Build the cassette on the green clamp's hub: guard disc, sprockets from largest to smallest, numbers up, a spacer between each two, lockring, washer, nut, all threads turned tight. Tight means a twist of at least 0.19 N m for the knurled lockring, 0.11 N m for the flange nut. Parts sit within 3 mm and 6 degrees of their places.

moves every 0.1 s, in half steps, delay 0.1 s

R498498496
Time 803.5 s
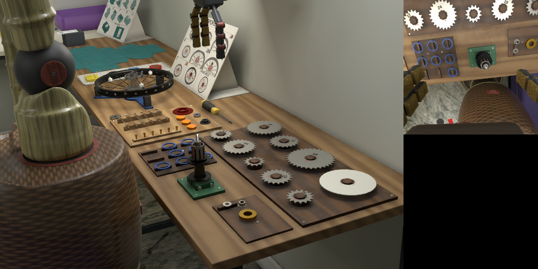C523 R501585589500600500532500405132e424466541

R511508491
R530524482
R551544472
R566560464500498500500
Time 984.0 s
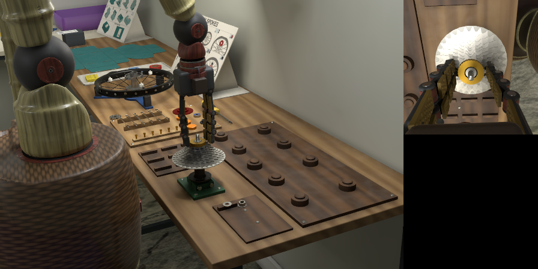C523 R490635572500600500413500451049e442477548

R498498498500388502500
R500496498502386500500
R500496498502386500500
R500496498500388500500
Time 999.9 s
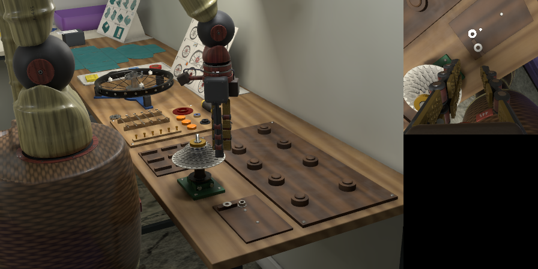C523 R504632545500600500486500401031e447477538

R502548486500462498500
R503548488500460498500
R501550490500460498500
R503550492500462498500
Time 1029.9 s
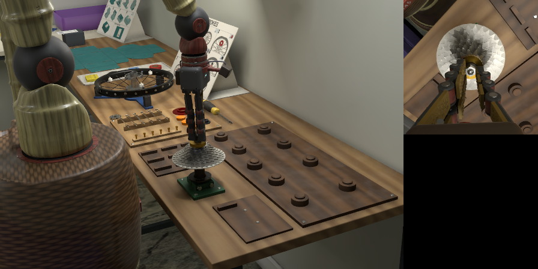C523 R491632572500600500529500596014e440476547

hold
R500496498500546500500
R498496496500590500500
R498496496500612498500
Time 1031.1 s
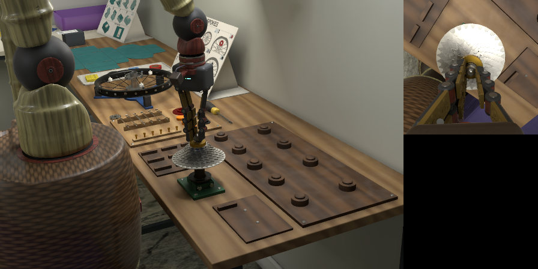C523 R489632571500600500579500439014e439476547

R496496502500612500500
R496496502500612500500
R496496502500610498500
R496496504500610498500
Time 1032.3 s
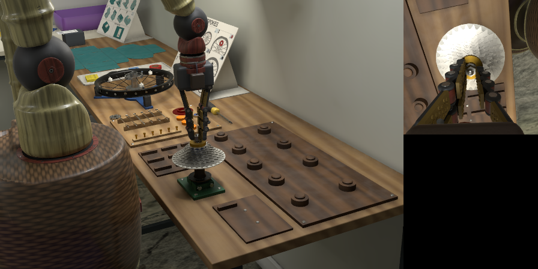C523 R490632573500600500400500495014e440476548

R502496500500612498500
R502496500500612500500
R502496500500604500510
R502496500500566498508
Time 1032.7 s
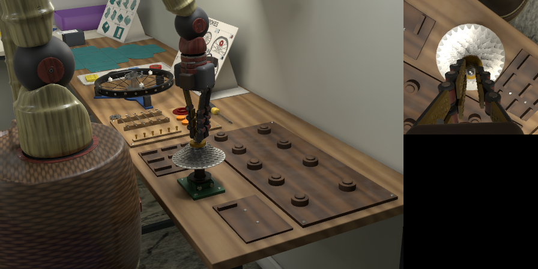C523 R491633573499600499420500561014e440476548

hold
R500496500502504498500
hold
hold
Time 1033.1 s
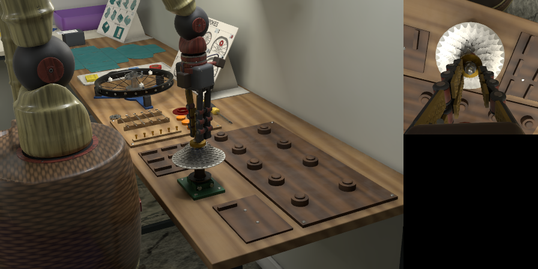C523 R491632573500600500434500575024e440476548

R498498496500492500500
R496498498500454500500
R496498500500414502500
R496496500500394502500
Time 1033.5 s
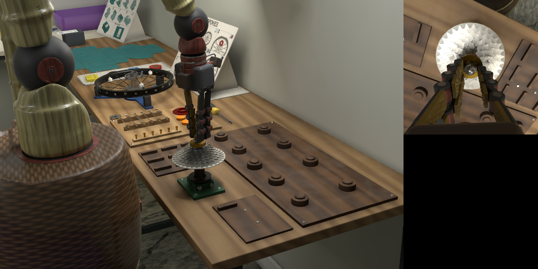C523 R490632573500600500414500551022e440476548

R496496498500390500500
R494496499502388500500
R494498497502388500500
R495498494500390500500
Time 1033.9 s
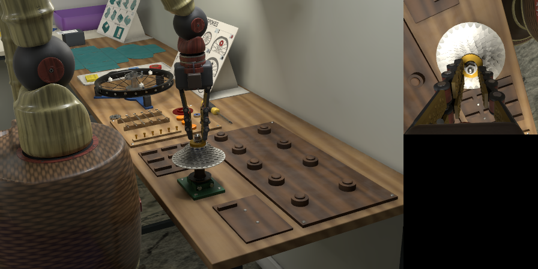C523 R490632574500600500404500474022e440476548

R495498494500390500500
R496496496500388500500
R495496494500388500500
R497496494500390502500
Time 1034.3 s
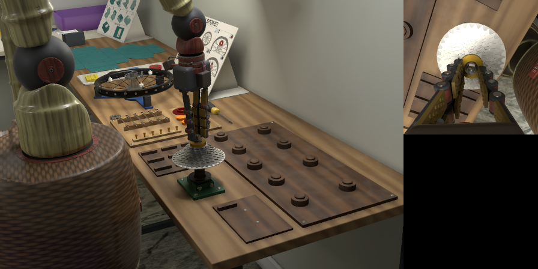C523 R489632573500600500444500417022e439476548

R499498492500390502500
R499498494502390500500
R499498494502388500500
R499496494500388500500
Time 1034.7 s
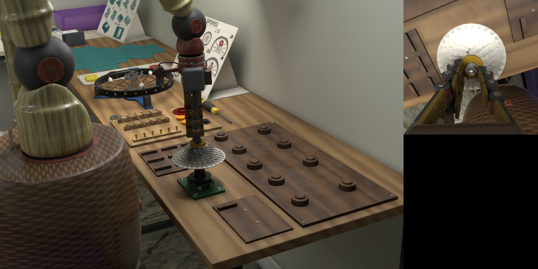C523 R489632572500600500530500405022e439476547

R501496494500388500500
R502498496500390500500
R504498496500390500500
R504498496500390500500
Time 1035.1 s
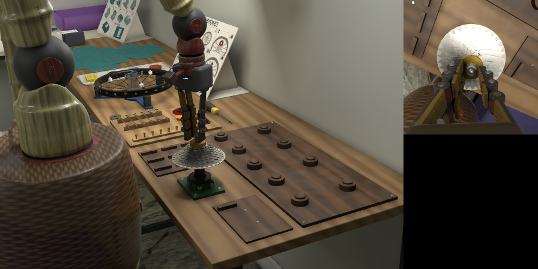C523 R489632572500600500585500447022e439476547

R502496496502388500500
R502496496502388500500
R502496498500390500500
R502498500500390500500
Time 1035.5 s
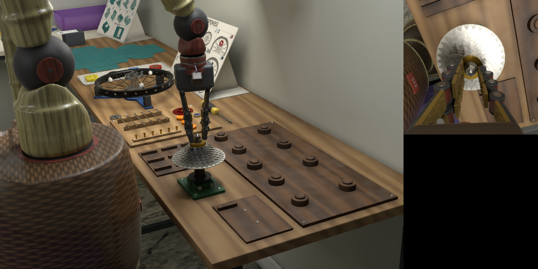C523 R490632571500600500594500534022e440476547

R502498500500388500486
R502498500500388500500
R500498500502396500500
R500498500502434500500
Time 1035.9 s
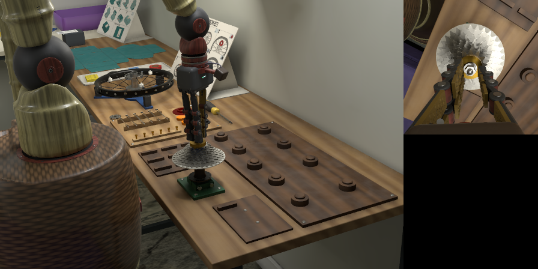C523 R491632572500600500542500591022e440476547

hold
R500496498
R500496500500500500484
R500496500
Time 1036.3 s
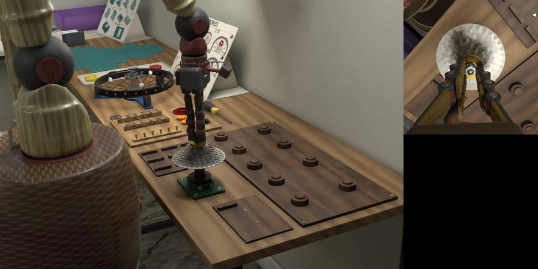C523 R491632572500600500532500595014e441476547

hold
hold
R500496498500546498500
R498496496500592498500
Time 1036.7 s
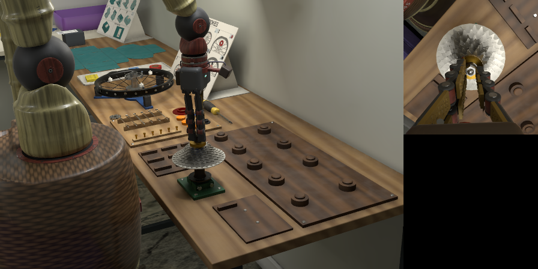C523 R491633572500600499542501591014e441476548

R498496496500612500500
R498496496500612500500
R496496496500612500500
R496496498500612500500
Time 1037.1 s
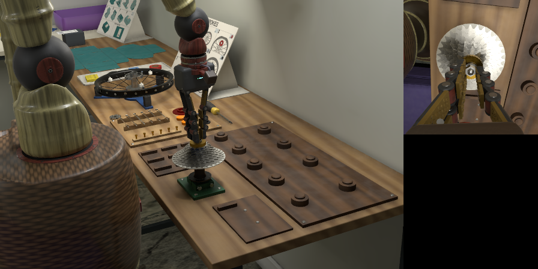C523 R490633571500600500590500543014e440476547

R496496498500612500500
R494496499500612498500
R494496501500612498500
R494496501500612500500
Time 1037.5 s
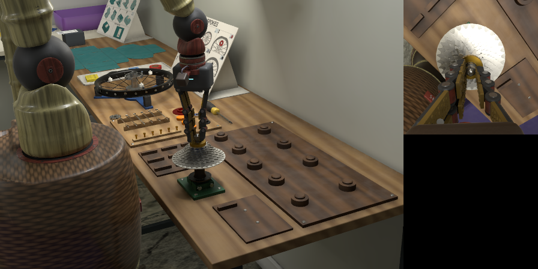C523 R490633571500600500589499455014e439476547

R496496502500612500500
R496496502500612500500
R496496502502610500500
R496496502502610500500
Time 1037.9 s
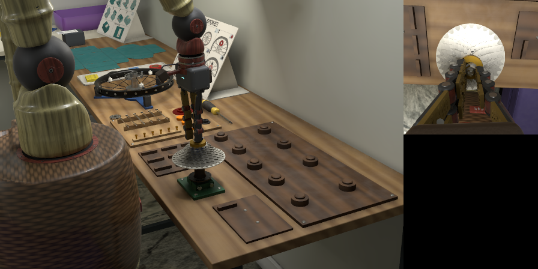C523 R489633572500600499538499408014e439476547

R498496504500610500500
R498496504500612500500
R498496504500612498500
R500496504500612498500
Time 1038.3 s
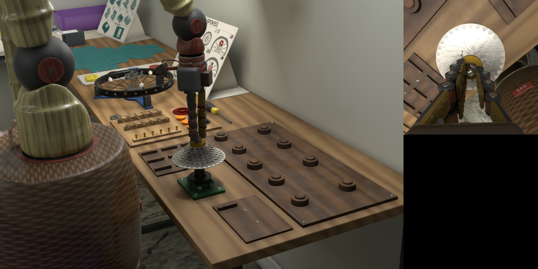C523 R489633572500600499460499408014e440476548

R500496504502610500500
R500496502502610500500
R502496502500610498500
R502496502500612498500
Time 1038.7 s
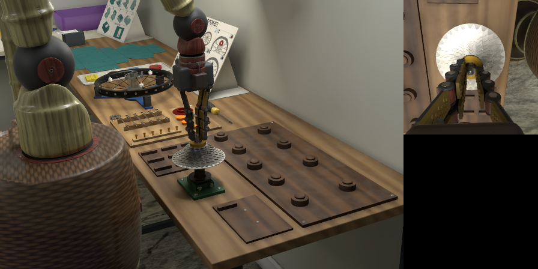C523 R490633573500600499403500475014e440476548

R502496502500612498500
R502496500502610500500
R502496500502610498500
R502496500500604498510
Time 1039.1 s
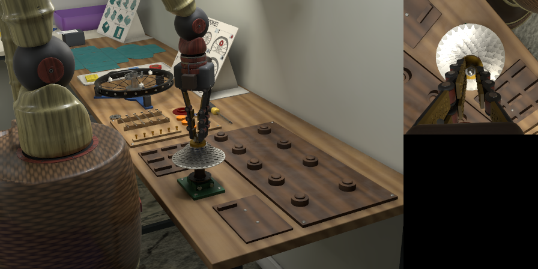C523 R490633573500600500415500552014e440476548

R502496500500568500508
hold
hold
hold
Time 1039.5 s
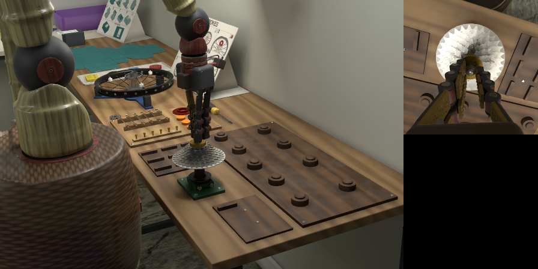C523 R491633573500600500434500575018e441476548

hold
R498498496500492500500
R498498496500458500500
R496498498500420500500
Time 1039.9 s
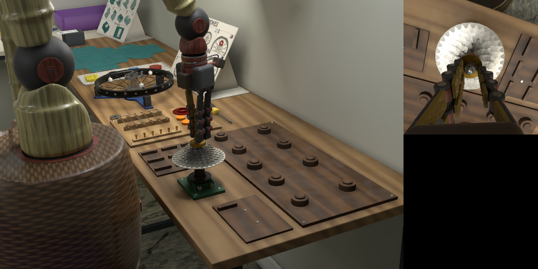C523 R491633573500600500425500567022e441476548

R496496500502400500500
R494496499502396500500
R494496497500394500500
R494498497500394500500
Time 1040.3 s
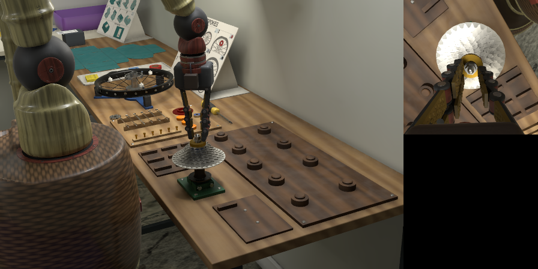C523 R490633573500600500400500508022e440476548

R496498496500396500500
R496498496500396500500
R495496494500394502500
R495496494502394502500
